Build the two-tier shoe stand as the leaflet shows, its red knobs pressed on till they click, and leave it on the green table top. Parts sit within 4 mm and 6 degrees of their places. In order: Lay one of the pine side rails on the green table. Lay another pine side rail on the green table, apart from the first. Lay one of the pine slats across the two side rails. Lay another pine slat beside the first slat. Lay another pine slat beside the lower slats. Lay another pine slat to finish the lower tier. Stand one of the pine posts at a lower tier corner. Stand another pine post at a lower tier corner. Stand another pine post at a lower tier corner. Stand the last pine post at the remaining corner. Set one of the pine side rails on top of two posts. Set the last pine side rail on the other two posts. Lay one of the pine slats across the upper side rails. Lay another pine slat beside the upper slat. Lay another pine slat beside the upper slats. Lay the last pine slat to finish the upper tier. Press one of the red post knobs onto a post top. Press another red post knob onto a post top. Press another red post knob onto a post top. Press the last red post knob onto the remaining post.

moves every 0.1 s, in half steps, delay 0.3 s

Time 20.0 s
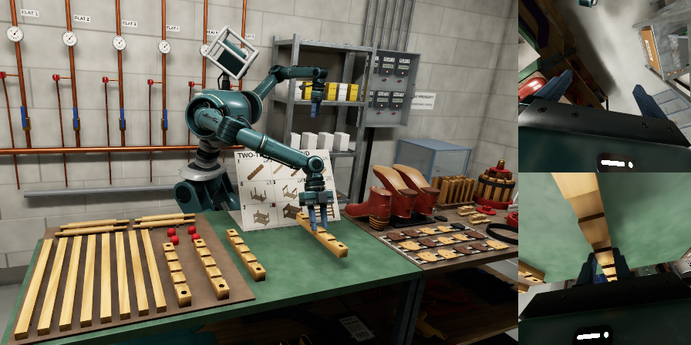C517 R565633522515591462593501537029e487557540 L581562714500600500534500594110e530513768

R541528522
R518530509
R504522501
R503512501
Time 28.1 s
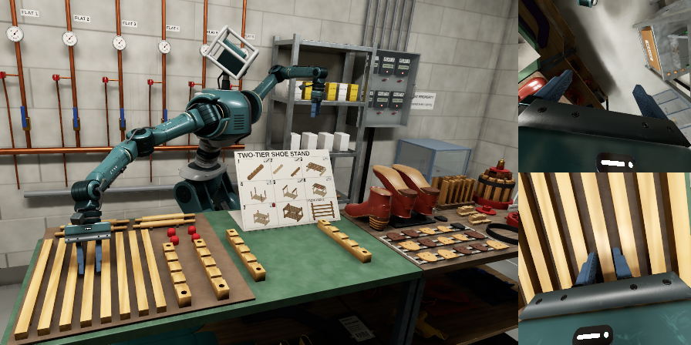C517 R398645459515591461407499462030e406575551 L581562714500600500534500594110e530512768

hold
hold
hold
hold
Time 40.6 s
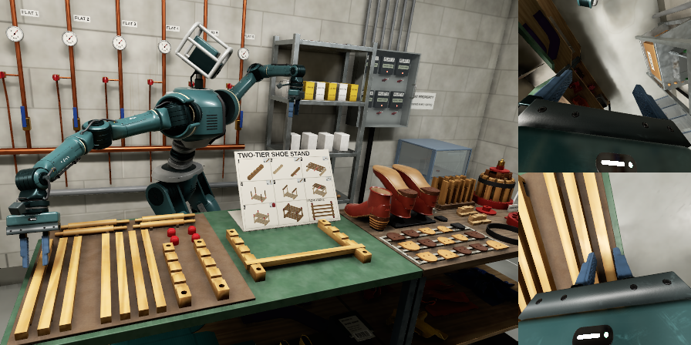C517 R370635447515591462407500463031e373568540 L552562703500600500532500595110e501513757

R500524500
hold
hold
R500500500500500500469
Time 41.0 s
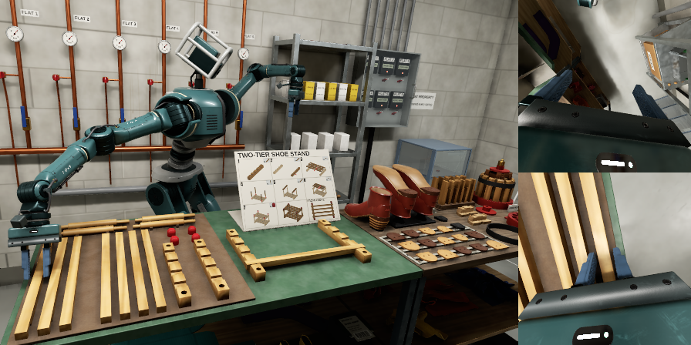C517 R370644447515591461407500463031e376573539 L552562703500600500533500595110e501513757

hold
hold
hold
hold
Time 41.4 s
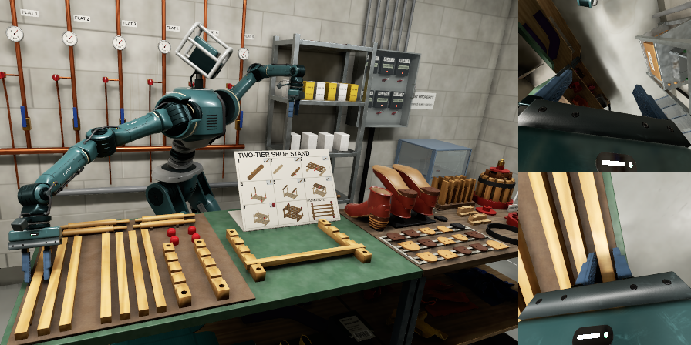C517 R370646447515591461407499463026e377574539 L552562703500600500532500595110e501513757

hold
R503468501
R512440504500496500500
R543432515500488500500e461454523
R574446526500480500500e463464527
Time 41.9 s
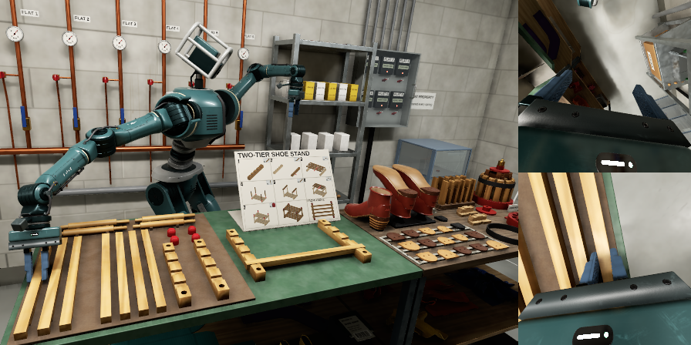C517 R370645447515591461407500463021e377574539 L552562703500600500532500595110e501513757

R599462532500476500500e469472527
R607476538500474500500
R612484539501472497500
R612486539501470497500
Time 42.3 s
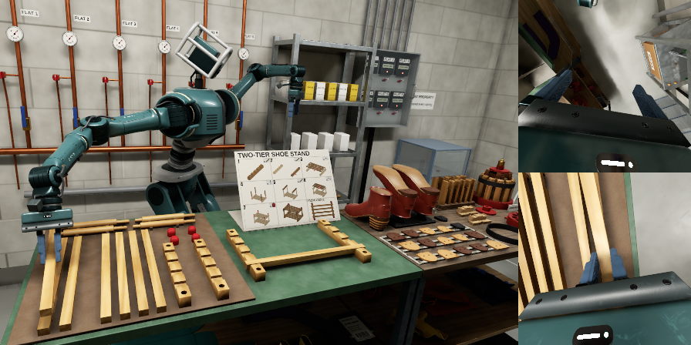C517 R378634450518591462410499456021e370565543 L552562703500600500532500595110e501513757

R611488537502472499500
R609488538500472500500e508492491
R610490539500472500500e510498491
R612492539499472498500e516502484
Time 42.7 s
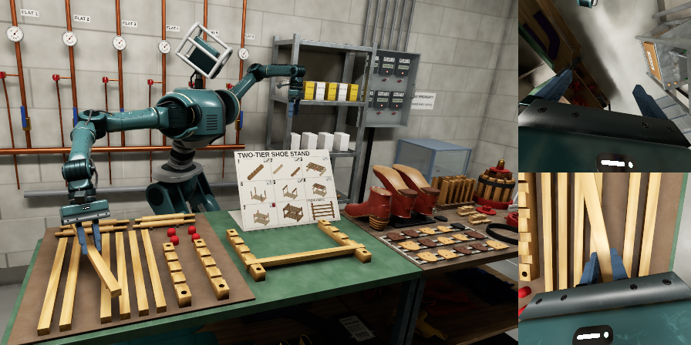C517 R404629459526591467422500437021e367561546 L552562703500600500532500595110e501513757

R612496539500472500500
R610498539500472500500
R610500539502472499500
R609500538501472497500
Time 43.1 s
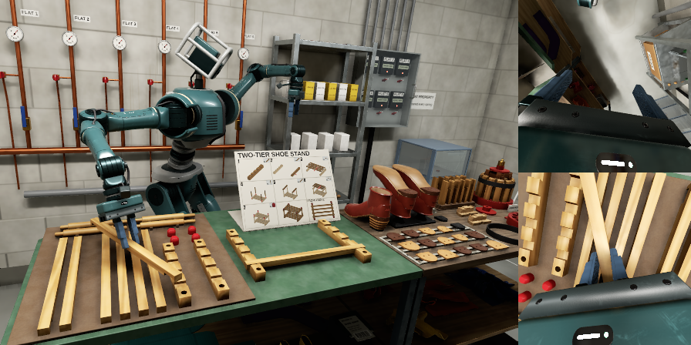C517 R427627467532591473436499423021e369560543 L552562703500600500533500595110e501513757

R609502538500472500500
R608504540500472500500e550506467
R610504539500472500500
R609502538499472498500
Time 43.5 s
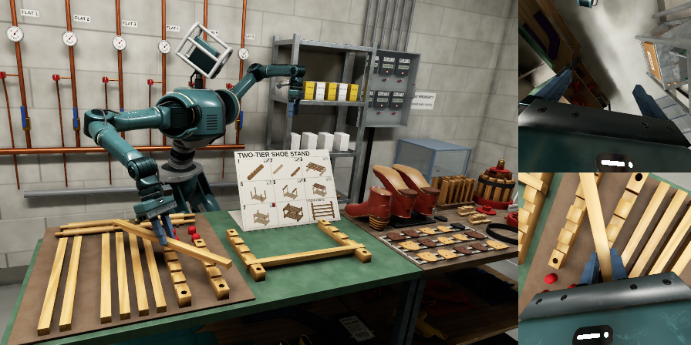C517 R450628475537591480453500412021e377558537 L552562703500600500532500595110e501513757

R608504540500472500500
R608502540500472500500
R607502538500472500500
R607502538499472498500
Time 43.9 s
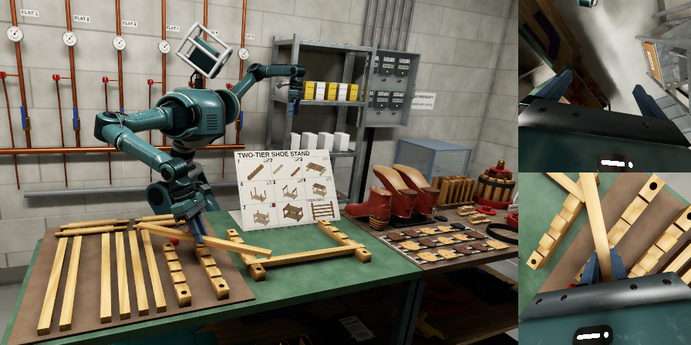C517 R473629483540591488472500404021e388559529 L552562703500600500532500595110e501513757

R607504538499472498500
R608502540500472500500
R610502539500472500500
R608502540500472500500e601498494
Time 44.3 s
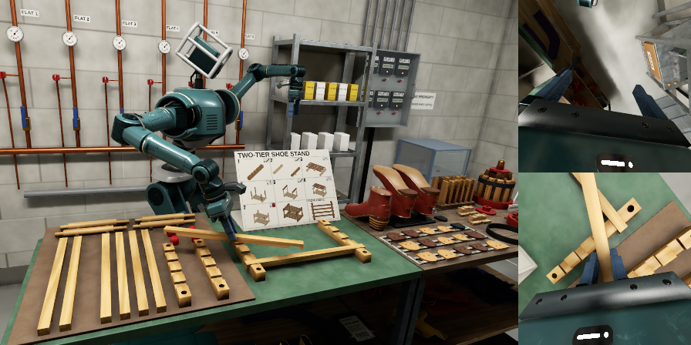C517 R495630491542591497492500400021e405558523 L552562703500600500532500595110e501513757

R607504538500472500500
R607500536499472498500
R606502539499474498500
R600506536499476498500
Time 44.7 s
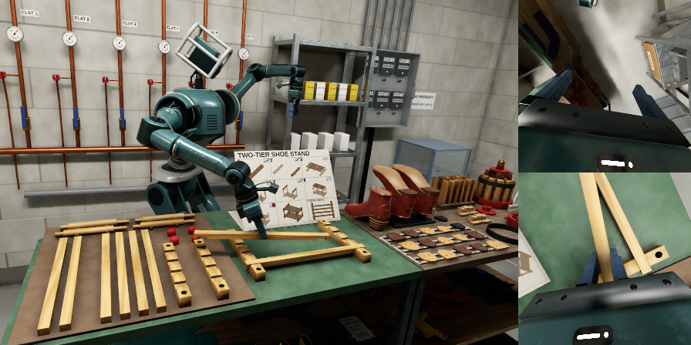C517 R518631499541591506513500401021e425559521 L552562703500600500532500595110e501513757

R584518531500478500500
R563530524500484500500
R536534513500492500500
R516532503499496498500
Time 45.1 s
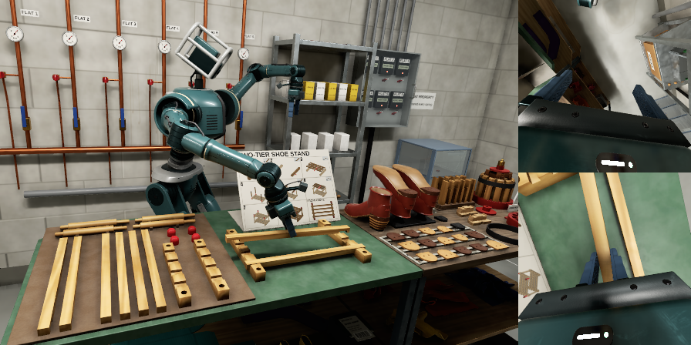C517 R540632507540591514531500405021e447561524 L552562703500600500532500595110e500513757

R502522499
R500512500
hold
hold
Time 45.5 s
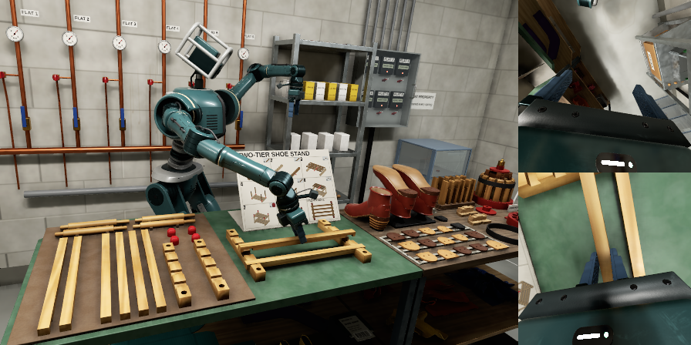C517 R546638509539591516537500407021e459566529 L552562703500600500533500595110e501513757

hold
R502510499
R502522499500502500500
R503528501
R500526500
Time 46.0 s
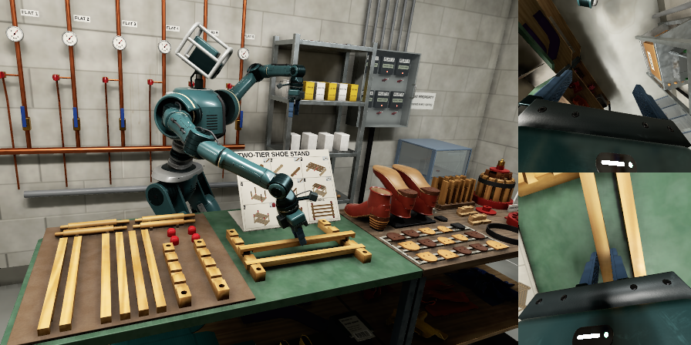C517 R546639510539591516537500407021e459567530 L552562703500600500532500595110e501513757

R500516500
hold
hold
hold
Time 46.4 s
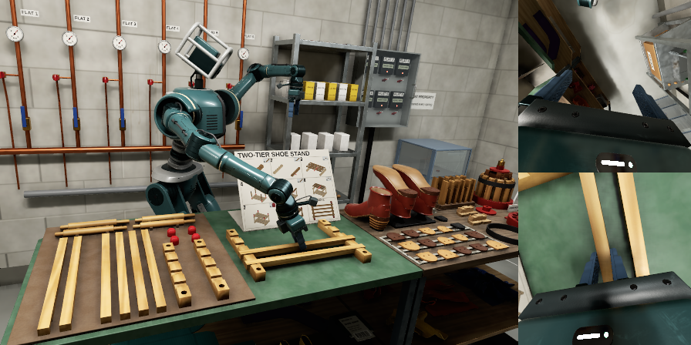C517 R547644510539591516537500407021e461570531 L552562703500600500532500595110e501513757

R500500500
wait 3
R500500500500500500513
hold
hold
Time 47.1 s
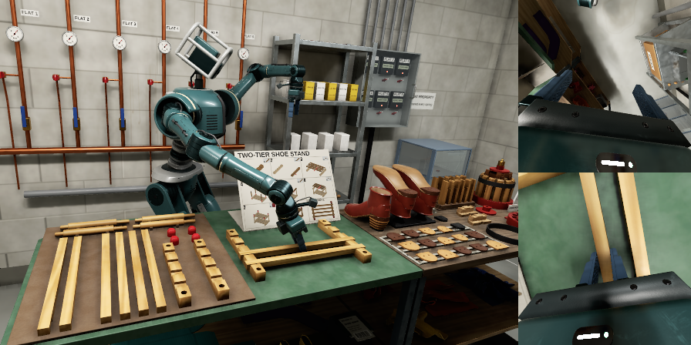C517 R547645510539591516537500407021e461570531 L552562703500600500532500595110e501513757

hold
R500490500
R498464501
R485442494500504500500
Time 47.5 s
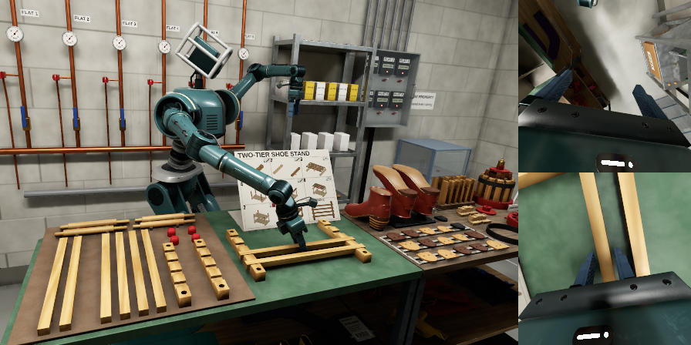C517 R547645510539591516537500407034e461570531 L552562703500600500532500595110e501513757

R452442482500514500497
R421460471499522498500
R402480465501526497500
R398492464503528497500
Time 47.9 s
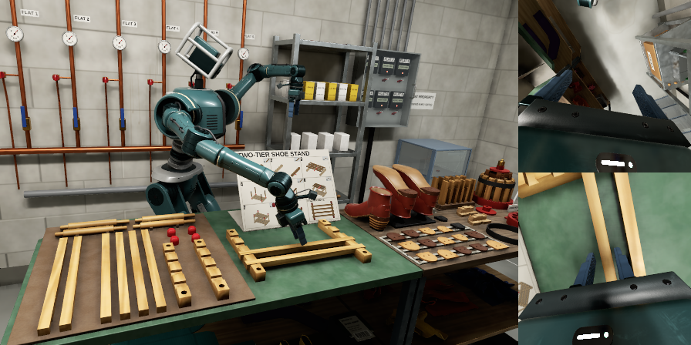C517 R545637509540591515535500406034e458567529 L552562703500600500532500595110e501513757

R395498463501528497500
R395496463501528497500
R394496461501528497500
R394498461501528496500
